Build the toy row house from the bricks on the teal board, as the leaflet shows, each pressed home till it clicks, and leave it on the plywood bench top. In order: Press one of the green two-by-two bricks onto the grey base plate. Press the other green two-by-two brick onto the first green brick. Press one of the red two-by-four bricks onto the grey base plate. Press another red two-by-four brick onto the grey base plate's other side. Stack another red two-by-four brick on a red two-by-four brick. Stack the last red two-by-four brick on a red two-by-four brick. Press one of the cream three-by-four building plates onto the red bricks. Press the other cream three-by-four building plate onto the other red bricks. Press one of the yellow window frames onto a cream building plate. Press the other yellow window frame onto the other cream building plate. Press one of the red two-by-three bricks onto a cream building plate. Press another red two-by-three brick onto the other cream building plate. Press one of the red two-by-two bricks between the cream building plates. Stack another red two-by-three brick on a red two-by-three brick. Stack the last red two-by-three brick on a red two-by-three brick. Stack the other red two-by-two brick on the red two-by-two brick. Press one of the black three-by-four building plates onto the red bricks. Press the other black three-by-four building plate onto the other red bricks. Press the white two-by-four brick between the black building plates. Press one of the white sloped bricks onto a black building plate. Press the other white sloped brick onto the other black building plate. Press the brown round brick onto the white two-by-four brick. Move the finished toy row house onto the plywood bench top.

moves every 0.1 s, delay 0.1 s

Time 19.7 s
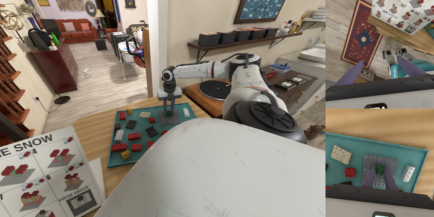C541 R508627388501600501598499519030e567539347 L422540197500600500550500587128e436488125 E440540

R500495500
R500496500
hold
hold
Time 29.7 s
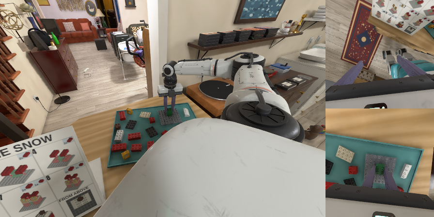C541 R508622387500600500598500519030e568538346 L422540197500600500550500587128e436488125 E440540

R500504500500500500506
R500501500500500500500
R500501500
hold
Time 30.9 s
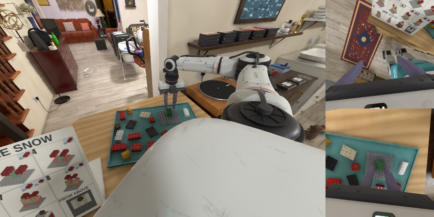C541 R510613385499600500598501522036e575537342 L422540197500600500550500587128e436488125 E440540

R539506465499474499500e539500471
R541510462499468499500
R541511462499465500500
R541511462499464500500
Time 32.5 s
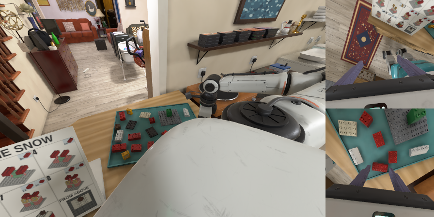C541 R546623352500600500533500594071e603533308 L422540197500600500550500587128e436488124 E440540

R500503501
R500507501
R500512501
R500515500
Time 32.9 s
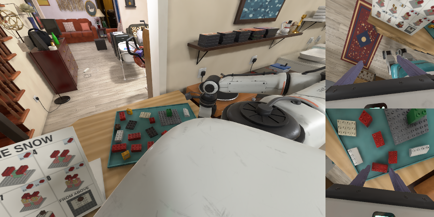C541 R546625352500600500533500594071e602533309 L422540197500600500550500587128e436488124 E440540

R500513500
R500507500
hold
hold
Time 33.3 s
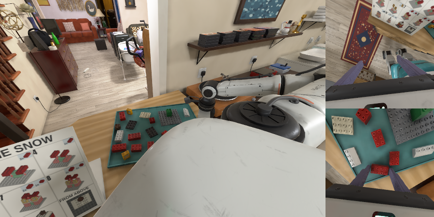C541 R546629352500600500533500594071e602534310 L422540197500600500550500587128e436488124 E440540

R500500500500500500481
hold
hold
hold
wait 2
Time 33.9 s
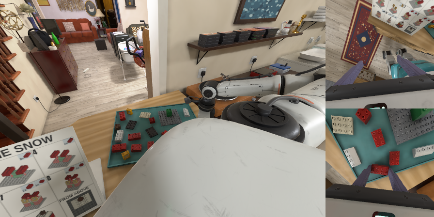C541 R546629352500600500533500594062e602534310 L422540197500600500550500587128e436488124 E440540

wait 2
R500493500
R500485501e503500494
R497478502e502500496
R492475505500499500500e499500502
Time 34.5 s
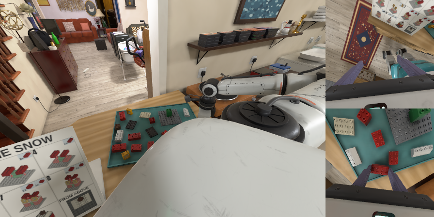C541 R546624352500600500533500594062e602533309 L422540197500600500550500587128e436488125 E440540

R481479513500495500500e492503517
R470485522500491500500
R461489529500487500500
R456492531500484500500
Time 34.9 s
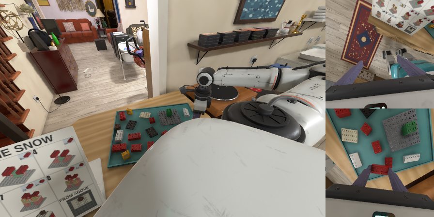C541 R536616360500600500524500597062e595535321 L422540197500600500550500587128e436488124 E440540

R454492532500483500500e464508543
R454492532501482500500
R454492533501483500500
R455494532501484500500
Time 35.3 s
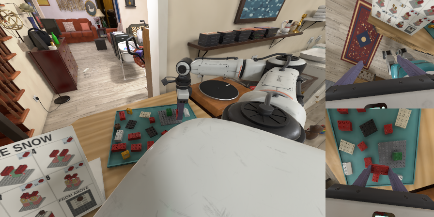C541 R513611376500600499494501600062e578537339 L422539197500600500550500587128e436487125 E440540

R460500528501488501500
R468508523501492501500
R482520514501496500500
R494528506
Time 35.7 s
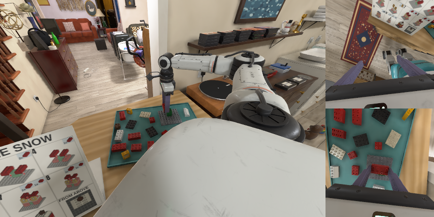C541 R500613385500600499481501598062e563539348 L422539197500600500550500587128e436487125 E440540

R500527501
R501520500
R500512500
R500505500
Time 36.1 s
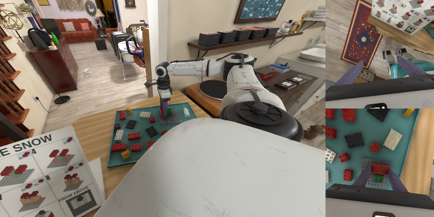C541 R499624386500600500481500598062e562540349 L422539197500600500550500587128e436487125 E440540

R500502500
R501501500
hold
hold
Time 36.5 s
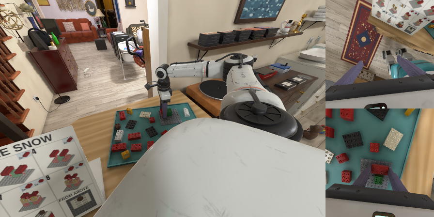C541 R499625386500600500481500598062e562540349 L422539197500600500550500587128e436487125 E440540

R500500500
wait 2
R501501500
R503502501
R503502501
R501502500
R500503500
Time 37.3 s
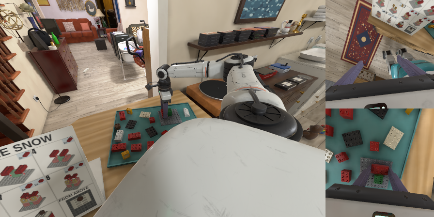C541 R500625386500600500481500598062e562540348 L422539197500600500550500587128e436487125 E440540

R500504500
R500507500
R500511500
R500513500
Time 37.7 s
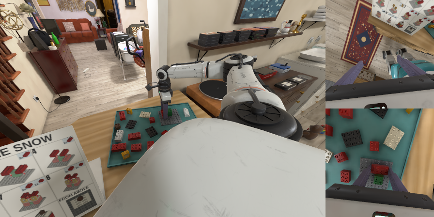C541 R500626386500600500481500598062e562540349 L422540197500600500550500587128e436487125 E440540

R500515500499500500500
R500513500
R500513500501500500500
hold
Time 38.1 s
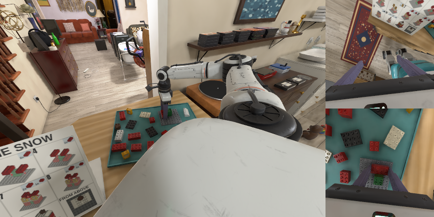C541 R500627387500600500481500598062e561540349 L422540197500600500550500587128e436488125 E440540

R500512500500500500500
R500507500
R500501500
R500498500
R500496500
